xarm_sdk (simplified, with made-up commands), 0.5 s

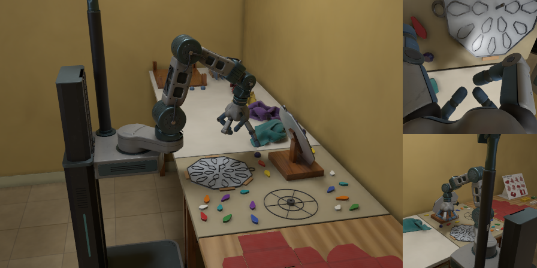R 472 -10 97, -14 10 -98, -66 73 17, 127, tips 0 -125 136, 21 0 125, 0 21 125, -21 0 125. Base. Camera 22 -1645 884, 17 89 -42, 98 -19 0
arm.set_servo_cartesian([471.7, -10.1, 97.1, 170.1, -2.0, -137.8])
arm.set_gripper_position(673)
arm.move_thumb(0.0, -125.4, 136.4)
arm.move_index(20.5, 0.0, 124.9)
arm.move_middle(0.0, 20.7, 124.7)
arm.move_ring(-20.5, 0.0, 124.9)
base.move(0.0, 0.0, 0.0)

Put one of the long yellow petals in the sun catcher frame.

arm.set_servo_cartesian([509.5, 33.8, 61.7, 168.4, -0.1, -130.1])
arm.set_gripper_position(672)
arm.move_thumb(0.0, -125.6, 136.2)
arm.move_index(20.6, 0.0, 124.8)
arm.move_middle(0.0, 20.5, 125.0)
arm.move_ring(-20.6, 0.0, 124.8)
